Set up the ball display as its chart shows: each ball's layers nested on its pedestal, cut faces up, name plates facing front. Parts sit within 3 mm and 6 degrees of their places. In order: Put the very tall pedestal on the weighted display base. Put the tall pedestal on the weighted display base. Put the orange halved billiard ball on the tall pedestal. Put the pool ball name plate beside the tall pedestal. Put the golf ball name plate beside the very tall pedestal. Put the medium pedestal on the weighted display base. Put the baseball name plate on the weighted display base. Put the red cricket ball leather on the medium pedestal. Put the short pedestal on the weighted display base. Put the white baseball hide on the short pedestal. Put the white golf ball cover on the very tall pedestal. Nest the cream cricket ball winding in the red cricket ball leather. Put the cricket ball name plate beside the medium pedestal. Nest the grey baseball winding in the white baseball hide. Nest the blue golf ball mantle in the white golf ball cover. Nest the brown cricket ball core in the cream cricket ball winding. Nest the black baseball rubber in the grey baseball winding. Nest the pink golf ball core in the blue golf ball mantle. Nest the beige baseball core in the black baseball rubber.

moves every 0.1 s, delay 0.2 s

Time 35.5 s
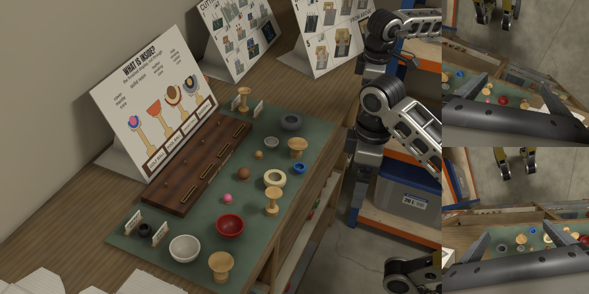C541 R591690516500600500469500405110e655652544 L567680432500600500469500405110e614658388

hold
R500499500 L500499500
R500495500e500495500 L500495500e500495500
R500490500e500489500 L500489500e500489500
R500484500e500483500 L500484500e500483500
R500480500e500480500 L500480500e500480500
R500476500e500479499 L500476500e500478501
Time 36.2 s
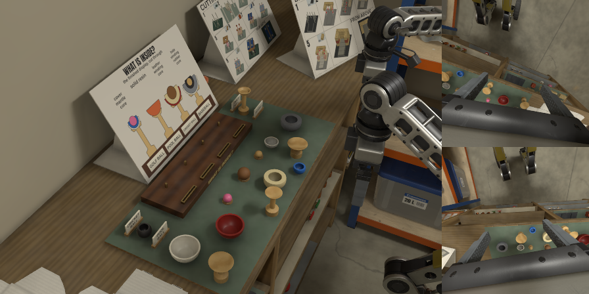C541 R591687516500600500469500405110e655650544 L567678432500600500469500405110e614656389

R500474500e499479499 L500474500e500478503
R500476500e499479499 L500476500e500478502
R500479500e500479500 L500479500e500479500
R500480500e500479500 L500480500e500479500
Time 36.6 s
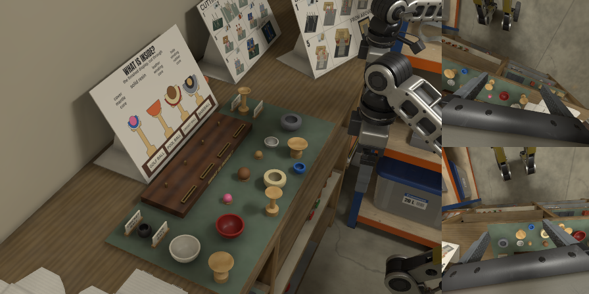C541 R591677516500600500469500405110e655641544 L567668432500600500469500405110e614647389

R500479500e500479500 L500479500e500479500
R500478500e500479500 L500478500e500479500
R500480500e500479500 L500480500e500479499
R500480500e500479500 L500480500e500479500
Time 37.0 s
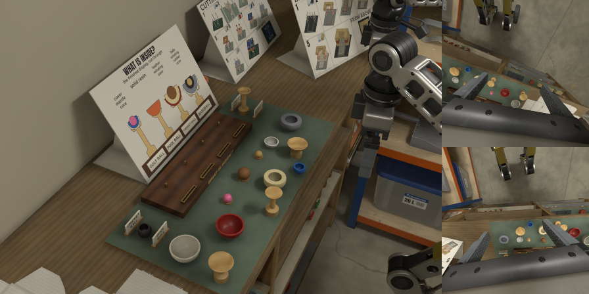C541 R591668516500600500469500405110e655632544 L567659432500600500469500405110e614637390

R500480500e500479501 L500480500e500480499
R500479500e500479500 L500479500e500479500
R500479500e500479500 L500479500e500479500
R500479500e500479500 L500479500e500479500
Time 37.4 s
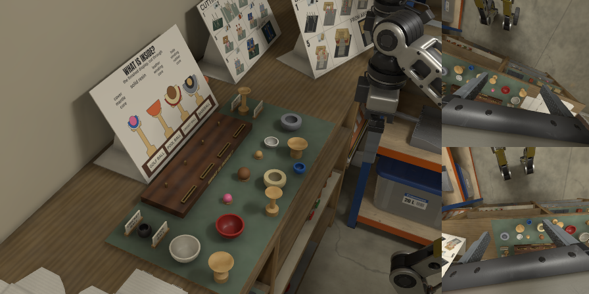C541 R591658516500600500469500405110e655621544 L567648432500600500469500405110e614626389

R500479500e500479500 L500479500e500479500
R500480500e500479500 L500480500e500479499
R500479500e500479500 L500478500e500479500
R500479500e500479500 L500479500e500479500
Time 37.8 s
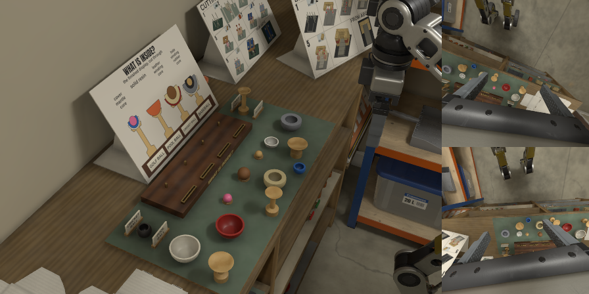C541 R591650516500600500469500405110e655614544 L567640432500600500469500405110e614619389

R500479500e500479500 L500480500e500479500
R500480500e500479500 L500480500e500479499
R500482500e500479501 L500482500e500480498
R500486500e501480502 L500486500e500481496
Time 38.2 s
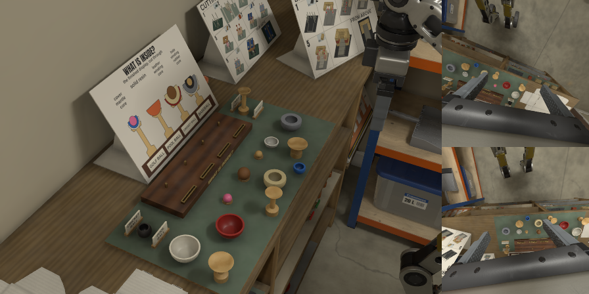C541 R591641516500600500469500405110e655605544 L567632432500600500469500405110e614610389

R500491500e500487501 L500491500e500488497
Le500495499
hold
hold
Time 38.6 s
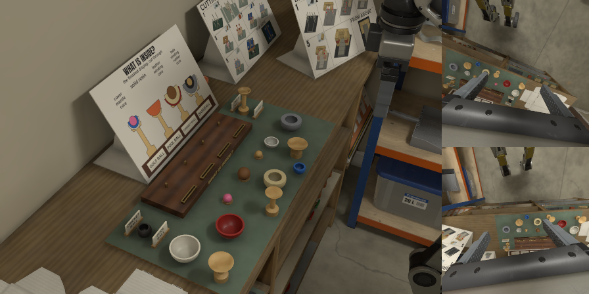C541 R591635516500600500469500405110e655597545 L567625432500600500469500405110e614603388

L500499500
R500499500
B501500501
B507500508
B520500520
B534501534
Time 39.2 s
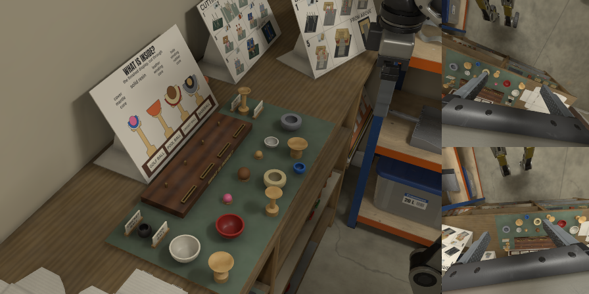C541 R591635516500600500469500405110e654597545 L567625432500600500469500405110e614603388

L496501499 B547502547
R496501499 B555503556
B560503562
B562504563
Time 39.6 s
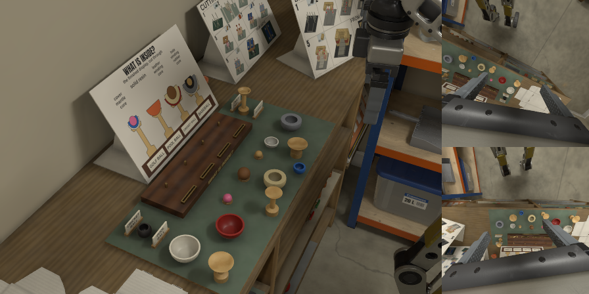C541 R571635510500600500480500402110e626597545 L556625424500600500480500402110e607603385

B560503561
B553503554
B543502545
B531501533
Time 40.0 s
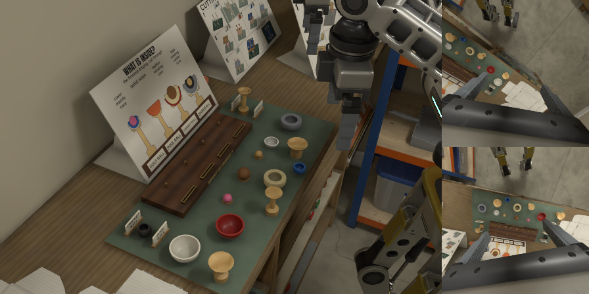C541 R538635495500600500499500400110e588597540 L540625408500600500499500400110e598603379

R503499501 B518500519
L502499502
R502499502
hold
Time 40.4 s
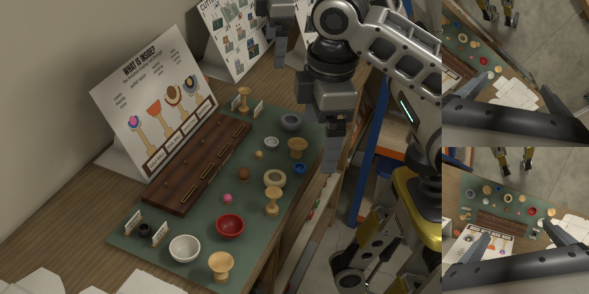C541 R525635486500600500507500400110e574597536 L534625399500600500507500400110e595603376

hold
hold
L499500500
hold
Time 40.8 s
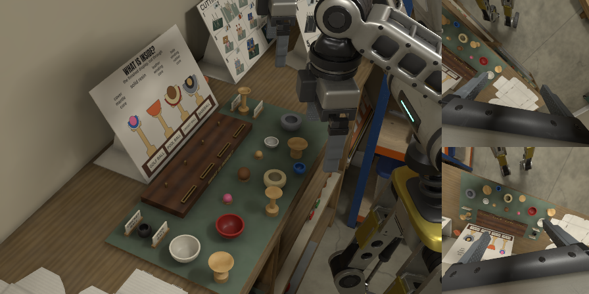C541 R526635486500600500507500400110e575597537 L535625400500600500507500400110e595603377

hold
hold
R501508508500512501500e498503513
R502516516500525502500e496507526
R502520522500534503500e494511534
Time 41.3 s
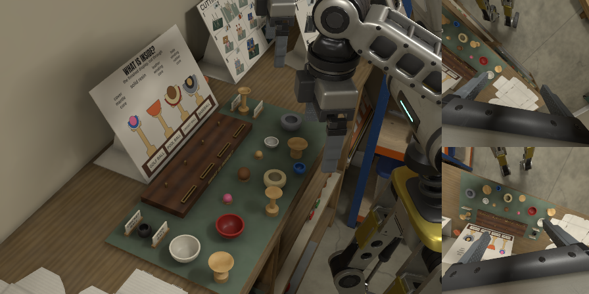C541 R526635487500600500505500400110e575597537 L535625400500600500507500400110e595603377

R502522525500538503500e497512534
R503525526499542503500e498515536
R503527528498545504500e500517536
R503529530498548505500e502519536
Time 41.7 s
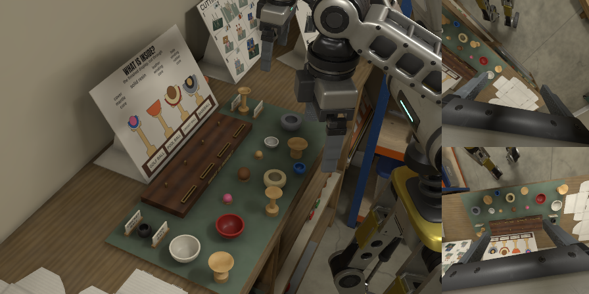C541 R527644496496600501455499411110e573601550 L535625400500600500507500400110e595603377

R503530532498550505500e502521536
R504531533497552505500e504523536
R504532534495554505500e505526535
R504533535495555506500e505530535
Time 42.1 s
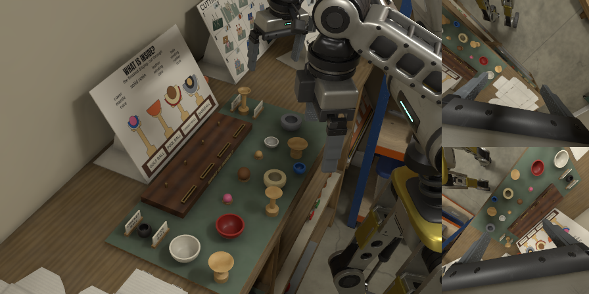C541 R528657509490599503408492462110e574609565 L535625400500600500507500400110e595603377

R503533535495555506500e508530532
R503533534494555507500e511531530
R504532534493554507500e512534529
R504531533493552507500e513535527
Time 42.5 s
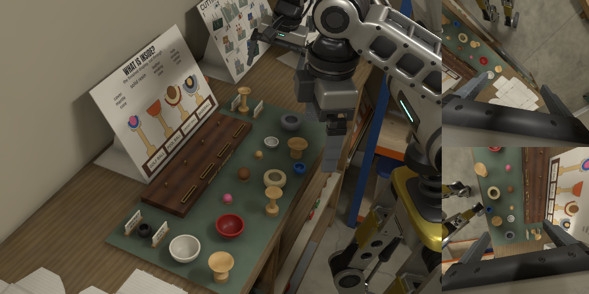C541 R530673526483598506415482550110e578624583 L535625400500600500507500400110e595603377

R504531533492551507500e516534523
R504530531492549507500e517535521
R503527529492546507500e517535518
R503526528493542507500
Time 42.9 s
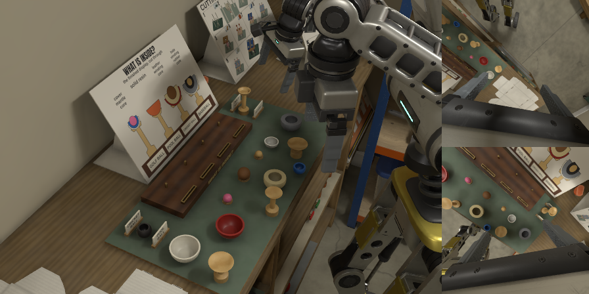C541 R532686540479597509475485596110e585640594 L535625400500600500507500400110e595603377

R503524526493539507500
R503521522494534506500
R502517518495529505500
R501510511497517503500
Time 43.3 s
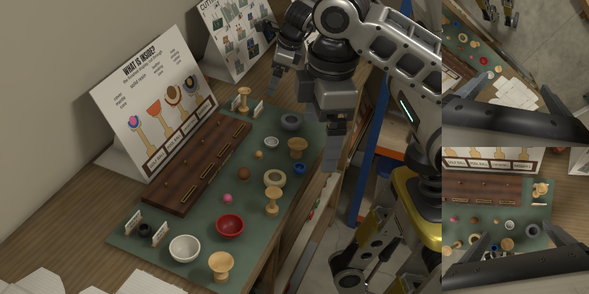C541 R534696550475596512528495596110e591650598 L535625400500600500507500400110e595603377

R501504504499506501500
hold
hold
hold
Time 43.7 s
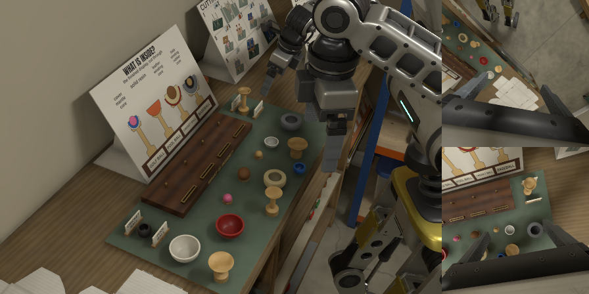C541 R534699554474596514548500588110e596656600 L535625400500600500507500400110e595603377

hold
L501500500502499501500
L502499501505498502500
L503498502508498504500e511501493
L504498503510497505500
L505497504512496505500e517503489
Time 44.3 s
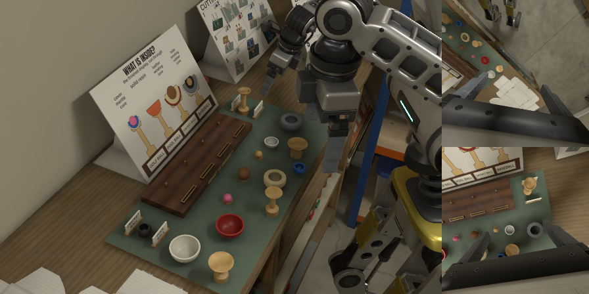C541 R534699554474596514547500588110e595656600 L535625400498600505509505401110e597603375

L506495505516495506500e520505487
L507493507519494507500e523508485
L508491509522493507500e524511483
L508487510526493507500e525513481
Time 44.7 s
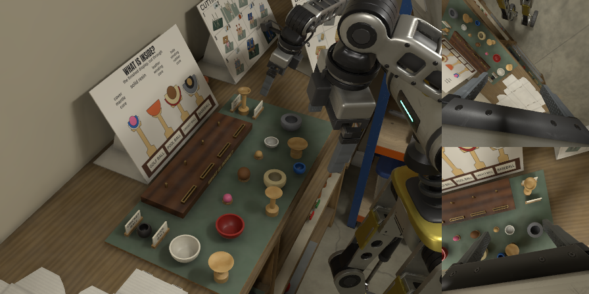C541 R534699554474596514547500588110e595656600 L538623402489596525514526404110e606605369

L510483512529493506500e526517480
L511479513532493505500e527521479
L513473513536493504500e526525478
L514467511540494503500e525530478
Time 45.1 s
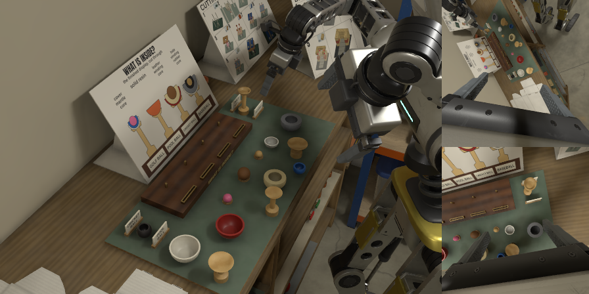C541 R534699554474596514547500588110e595656600 L541618406478581554519558420110e614610363

L516463508543495501500e522534479
L516460504545497497500e518538479
L515458497546499494500e512541480
L512460489548501491500e507543482
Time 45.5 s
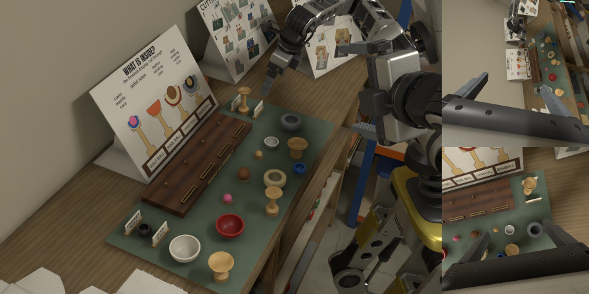C541 R534699554474596514547500588110e595656600 L547605411469538587522592467110e624622353

L505465481548503487500e501547483
L495473475547505484500e492547485
L483484472545506481500e486546488
L471497475541507478500e480540491
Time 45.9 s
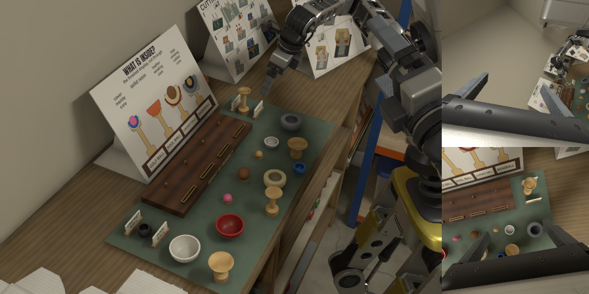C541 R534699554474596514547500588110e595656600 L552586405470470591539583540110e626646344

L461509483535508476500
L453518494530509474500e469532497
Re500498499 L447526505525509473500e464529500
L445533518520509471500e464522502
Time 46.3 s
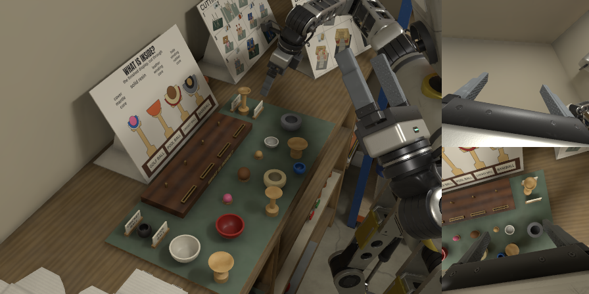C541 R534699554474596514547500588110e595656600 L541585397463438569563538568110e620658342

L445540531514508470500e463515505
L447546543508508469500e460512508
L452551552502507469500
L459557558496506469500
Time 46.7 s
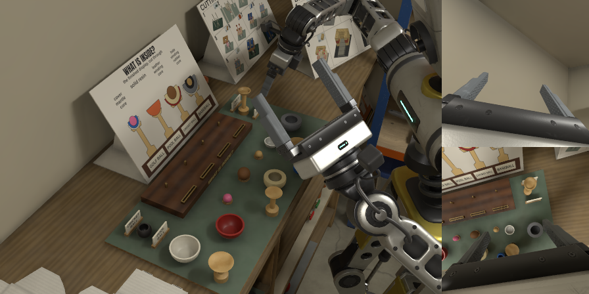C541 R534699554474596514547500588110e595656600 L518599404444439556577487562110e603668343

L469561563491506471500e464494513
L480564565487506472500e464494515
L489567563483506474500e466488517
L498566557479505477500e469483517
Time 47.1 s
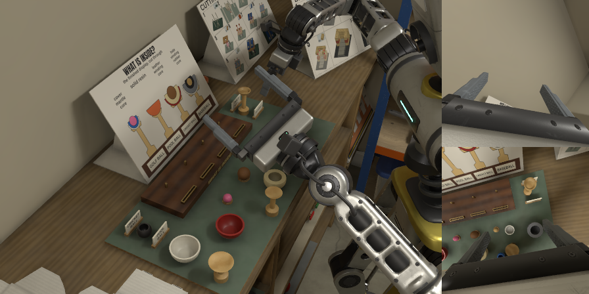C541 R534699554474596514547500588110e595656600 L499626433429475566568453556110e583668350

L506566549477504479500e471481517
L512565541476504480500e475481519
L515561531475503483500e477478519
L518558521475503485500e480479519
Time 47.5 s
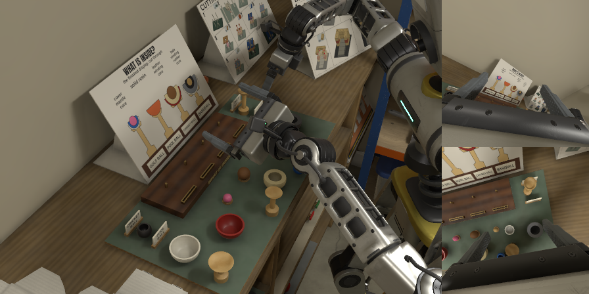C541 R534699554474596514547500588110e595656600 L500655457433521572556451567110e570661358

L518553512475502487500e483479518
L518546504476501489500e486480516
L516541497477501491500e488483516
R500500500 L514535493479500493500e491483513
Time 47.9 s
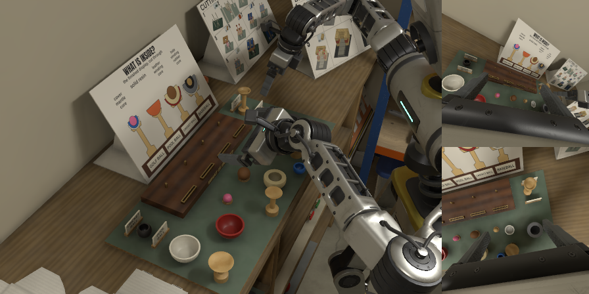C541 R534699554474596514547500588110e595656600 L506676464443554561551465579110e564654364

L512529491482500494500e493483513
L511523490484500495500e494486512
L509517489486499496500e495489510
L506513490489499497500e497491507
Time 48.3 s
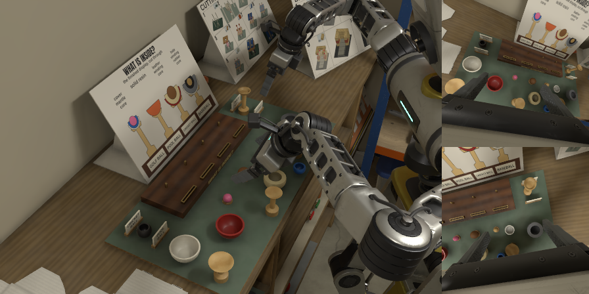C541 R534699554474596514547500588110e595656600 L513692462450576541548485586110e560647370

L504509492492500498500e498493506
L503505495495500499500
L502502498
hold
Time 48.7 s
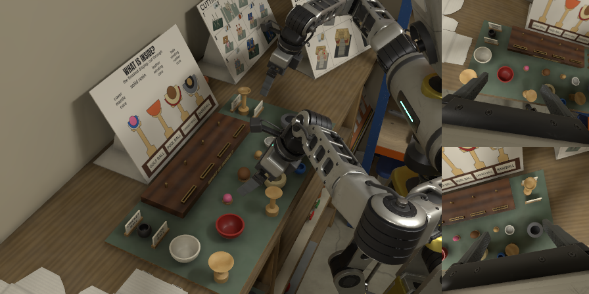C541 R534699554474596514547500588110e595656600 L515698458453584527547498588110e559643373

hold
hold
R497497505500500501460
R492494512500499501460
